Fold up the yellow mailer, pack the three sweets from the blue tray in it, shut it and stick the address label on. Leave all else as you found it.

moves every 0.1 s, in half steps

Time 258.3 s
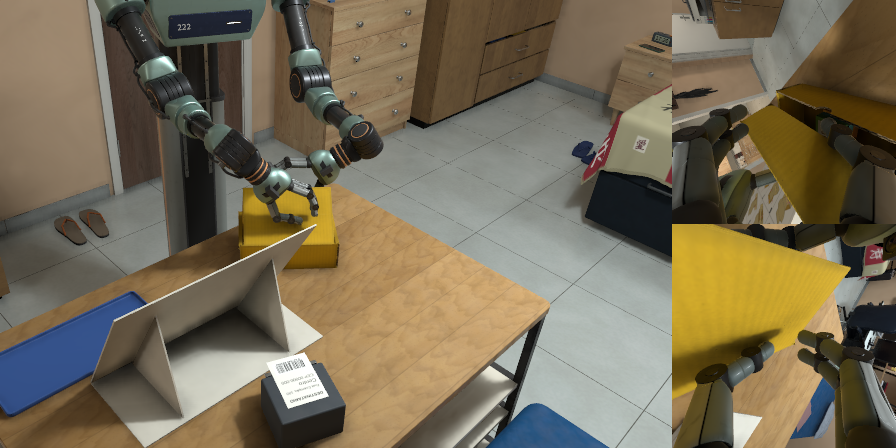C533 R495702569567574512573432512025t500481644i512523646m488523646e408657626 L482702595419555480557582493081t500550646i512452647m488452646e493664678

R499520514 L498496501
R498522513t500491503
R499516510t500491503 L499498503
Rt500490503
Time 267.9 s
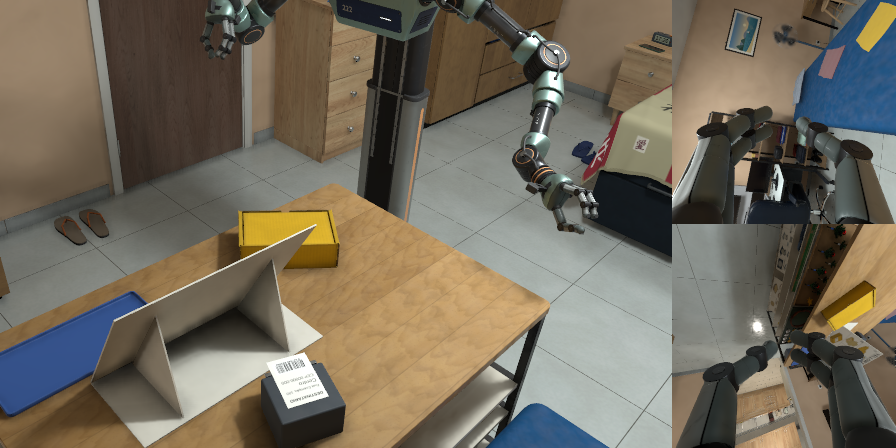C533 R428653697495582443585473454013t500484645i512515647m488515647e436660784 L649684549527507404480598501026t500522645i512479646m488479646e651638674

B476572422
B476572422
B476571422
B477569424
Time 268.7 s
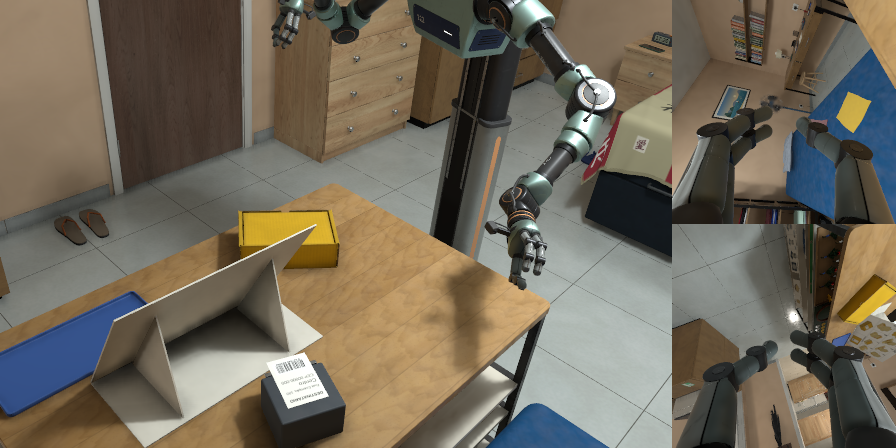C533 R468653727472582451557473423013t500484645i512515647m488515647e517660803 L606684501484507401483598510026t500522645i512479646m488479646e659638609

B478565429
B479563431
B479559435
B480557438
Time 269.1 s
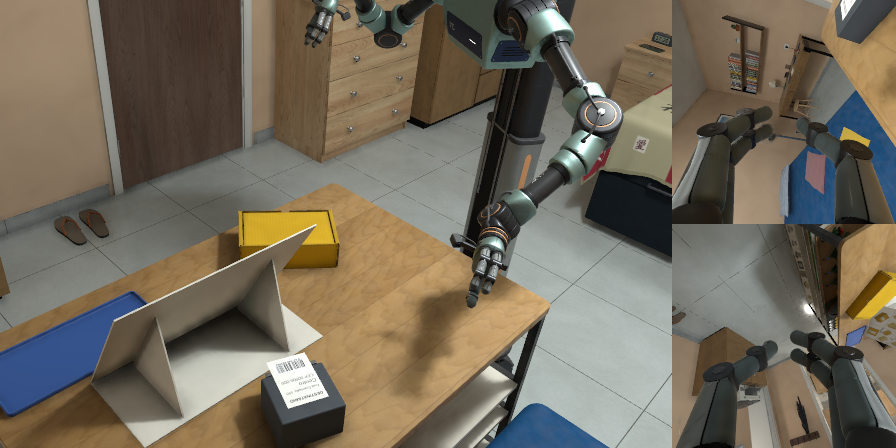C533 R490653735462582458540473412013t500484645i512515647m488515647e554660799 L579684485464507407485598513026t500522645i512479646m488479646e653638580

B481554440
B482551443
B483549446
B483548448
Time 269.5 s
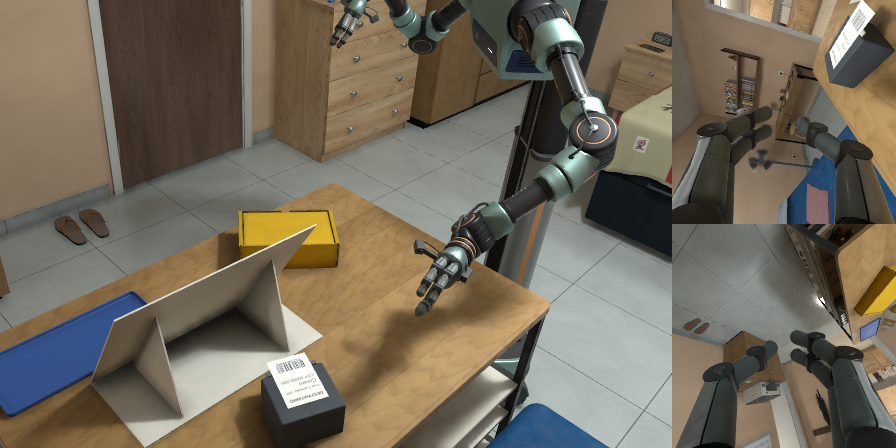C533 R512653739455582466522473406013t500484645i512515647m488515647e584660790 L550684476447507416488598516026t500522645i512479646m488479646e644638557

B484545451
B485540455
B486538458
B487535462
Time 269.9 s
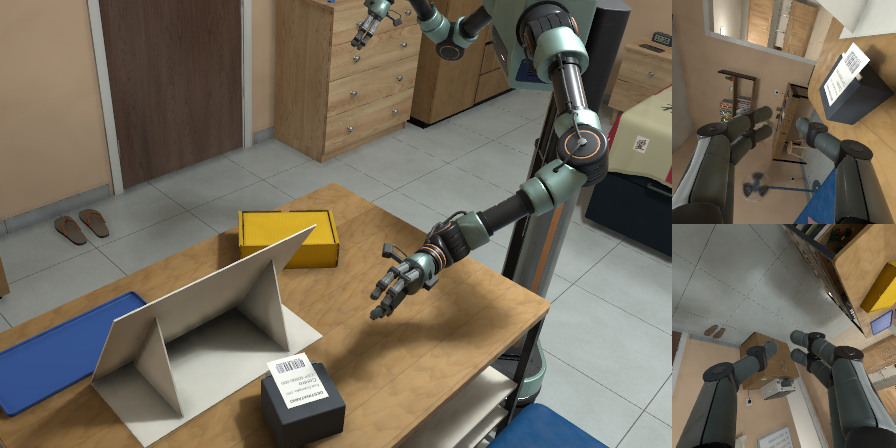C533 R526653738451582471511473404013t500484645i512515647m488515647e606660779 L533685473437507423490598517026t500522645i512479646m488479646e633638540

B488531466
B489528469
B491524473
B493520478
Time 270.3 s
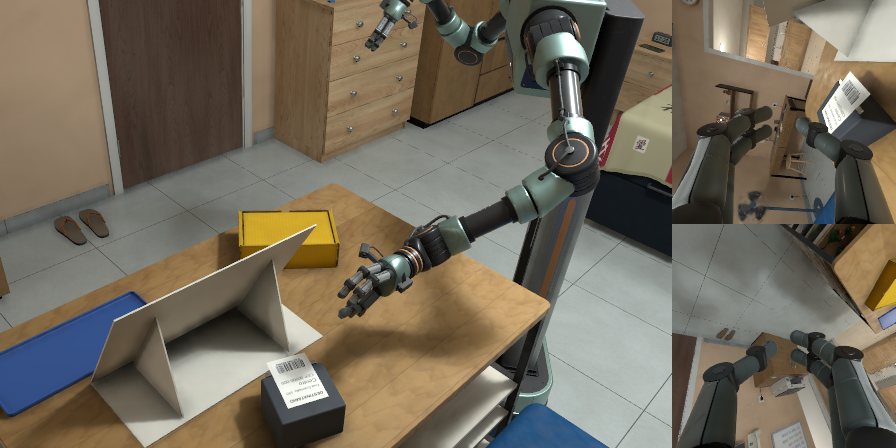C533 R537653737448582476502473404013t500484645i512515647m488515647e621660770 L518684472430507429491598518026t500522645i512479646m488479646e625638529

B494516482
B495513486
B496509490
B498505494
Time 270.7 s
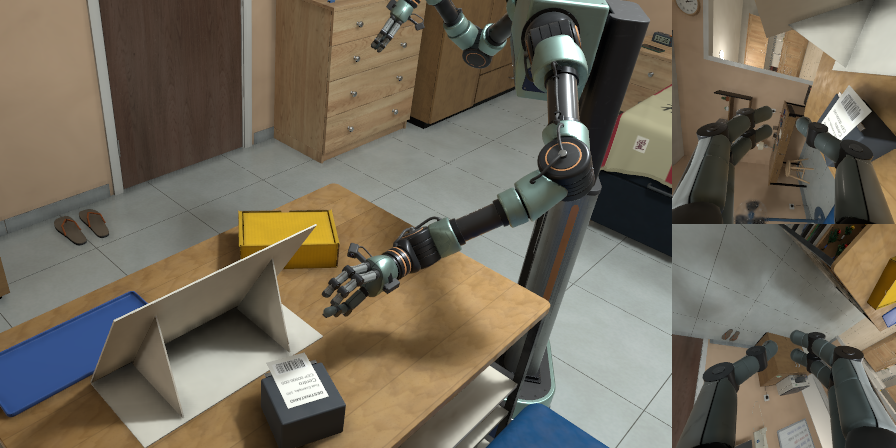C533 R542653736447582479497473404013t500484645i512515647m488515647e627660766 L511685472427507432492598518026t500522645i512479646m488479646e620638525

hold
hold
hold
R503504501 L503502501
